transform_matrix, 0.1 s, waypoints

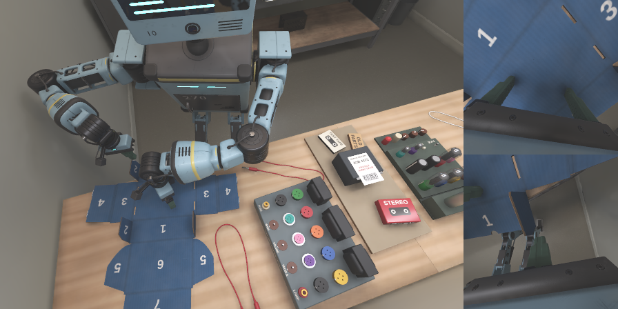R 334 -292 50, -7 16 -98, 12 -98 -17, 0. L 475 -135 16, 6 -8 -99, -79 -61 0, 100. Base. Camera 744 155 795, -50 -6 -86, -6 100 -3
right matrix: 0.990 0.121 -0.073 0.334 0.131 -0.979 0.158 -0.292 -0.053 -0.166 -0.985 0.050; gripper: 0.000
left matrix: 0.606 -0.793 0.064 0.475 -0.788 -0.610 -0.083 -0.135 0.104 0.000 -0.995 0.016; gripper: 0.100
base: 0.000 0.000 0.000

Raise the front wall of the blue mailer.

right matrix: 0.988 0.148 -0.034 0.342 0.151 -0.976 0.155 -0.280 -0.010 -0.158 -0.987 0.051
left matrix: 0.617 -0.784 0.062 0.475 -0.780 -0.621 -0.077 -0.135 0.099 -0.001 -0.995 0.001
base: 0.000 0.000 -0.001
